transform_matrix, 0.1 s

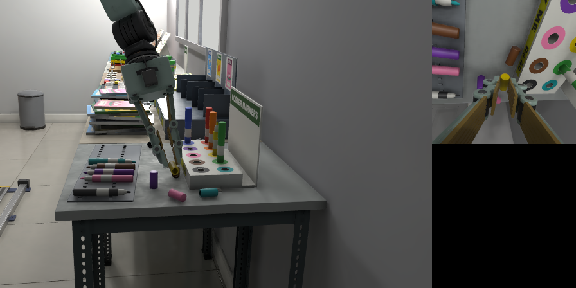R 908 -361 64, 25 -48 -84, 97 9 23, 18. Base. Camera 823 -1379 388, 18 94 -27, 98 -18 4
matrix: 0.032 0.969 0.246 0.908 0.873 0.092 -0.478 -0.361 -0.486 0.231 -0.843 0.064; gripper: 0.018
base: 0.000 0.000 0.000

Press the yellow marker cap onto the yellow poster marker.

matrix: 0.155 0.948 0.278 0.904 0.920 -0.036 -0.390 -0.354 -0.360 0.317 -0.878 0.083; gripper: 0.000
